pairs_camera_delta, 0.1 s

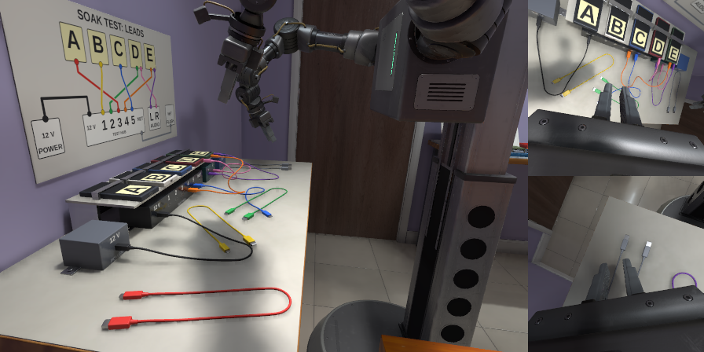R 30 -154 1222, 43 78 45, 42 27 -86, 23. L -82 -174 637, -36 73 58, 16 -56 81, 14. Base. Camera 321, 2 -96 -29

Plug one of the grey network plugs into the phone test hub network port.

R: position x=+15 y=+15 z=+15 rotation rx=-0.2 ry=+14.4 rz=+4.3 | L: position x=+0 y=+0 z=+0 | base forward=+0 left=+0 turn_left=+0.0
